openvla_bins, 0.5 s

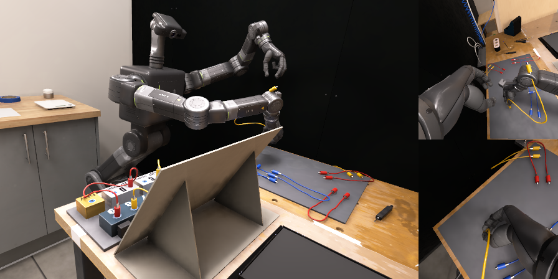R 259 -5 1165, -40 47 79, 80 59 6, 2, tips 15 37 124, 23 53 124, 6 56 125, -10 43 56, -22 42 51. L 277 -288 1109, -18 98 6, -91 -19 37, 28, tips 15 -26 124, 23 -68 126, 6 -68 126, -10 -40 66, -21 -39 60. Base. Camera 1292, 8 -95 -32

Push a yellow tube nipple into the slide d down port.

128 128 128 128 128 128 0 128 126 128 128 128 129 128 128 128 128 128 128 128 128 128 118 198 162 160 145 118 74 128 128 128 128 128 128 128 128 128 128 128 128 128 128 128 128 128 128
